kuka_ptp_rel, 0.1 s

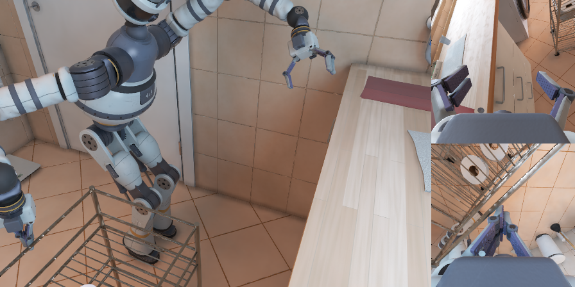R joints 121 135 76 108 -98 -90 20, 66 -575 22, -11 5 -99, -71 -70 5, 0. L joints 159 12 15 68 -141 47 53, 622 80 294, 40 -70 -59, -84 -2 -54, 120. Torso joints 365. Camera 742 -917 739, -32 75 -58, 92 40 0

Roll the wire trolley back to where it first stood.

R: PTP_REL {A1 0.40, A2 -3.37, A3 -0.50, A4 -1.17, A5 0.57, A6 0.12, A7 2.17}
L: PTP_REL {A1 0.07, A2 0.04, A3 0.00, A4 0.09, A5 0.00, A6 -0.02, A7 -0.03}
